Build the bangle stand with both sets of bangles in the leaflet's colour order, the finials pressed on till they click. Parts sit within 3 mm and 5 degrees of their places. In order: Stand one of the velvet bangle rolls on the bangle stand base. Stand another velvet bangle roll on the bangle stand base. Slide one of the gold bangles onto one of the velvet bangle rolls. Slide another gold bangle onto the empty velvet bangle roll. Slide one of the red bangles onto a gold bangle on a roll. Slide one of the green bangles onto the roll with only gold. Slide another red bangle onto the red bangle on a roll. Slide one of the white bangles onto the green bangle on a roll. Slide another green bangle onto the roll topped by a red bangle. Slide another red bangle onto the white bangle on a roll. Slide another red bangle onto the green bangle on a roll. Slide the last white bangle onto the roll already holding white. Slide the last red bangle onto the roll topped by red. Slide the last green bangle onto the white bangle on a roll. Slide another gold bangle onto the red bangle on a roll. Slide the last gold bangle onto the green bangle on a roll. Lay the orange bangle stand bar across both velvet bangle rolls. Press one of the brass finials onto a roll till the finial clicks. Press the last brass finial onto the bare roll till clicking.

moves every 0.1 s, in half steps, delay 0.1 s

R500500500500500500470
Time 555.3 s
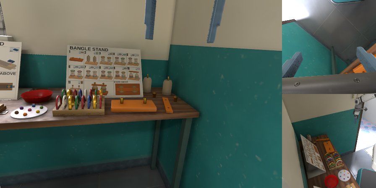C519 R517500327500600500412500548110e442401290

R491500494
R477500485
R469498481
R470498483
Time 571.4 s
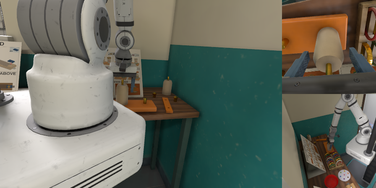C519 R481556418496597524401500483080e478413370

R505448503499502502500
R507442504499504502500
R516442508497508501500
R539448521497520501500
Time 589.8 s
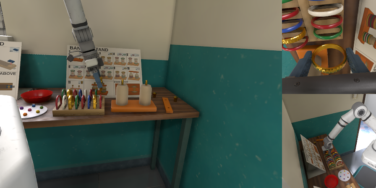C519 R455551426529595508479498598067e435429359

R514442490510518528500
R514456490512520529500
R514466490514520530500
R517470489515520531500
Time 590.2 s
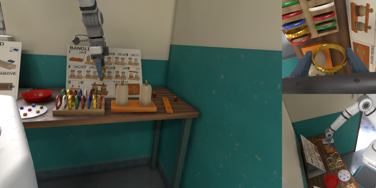C519 R457539424510599513494487599067e441420349

R518476490514520530500
R521482490514520530500
R521490490514520530500
R524494489514520530500
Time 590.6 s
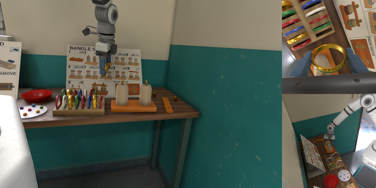C519 R462535422490597524513477597067e447416342

R524498489514520530500
R524498489514520530500
R524498489512520532500
R525498490514520530500
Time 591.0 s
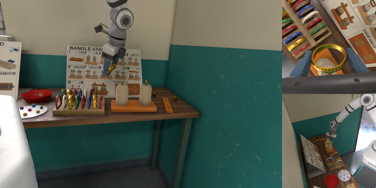C519 R467534419473589536533473591067e455416339

R525500490514520530500
R525498490515520531500
R524498492515520531500
R523498491514520530500
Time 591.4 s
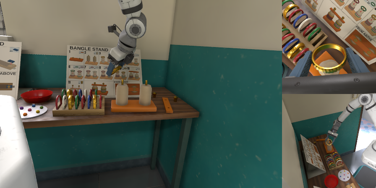C519 R473534417460577550552474582067e463417337

R522500493514520530500
R520502494514520530500
R518506498514520530500
R516506498514520530500
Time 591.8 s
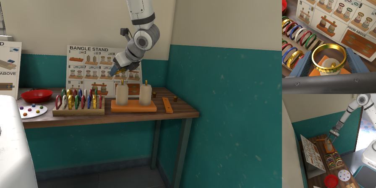C519 R477534416453561563569481570067e471421337

R514508497514520530500
R513508499514520530500
R512510500514518530500
R512508500513518528500
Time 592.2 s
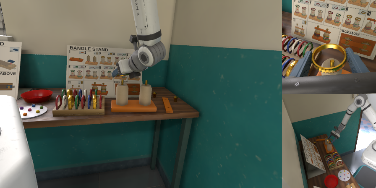C519 R480536416451543576581491558067e479427339

R508506498510514521500
R506504499506510513500
R503502499503504507500
hold
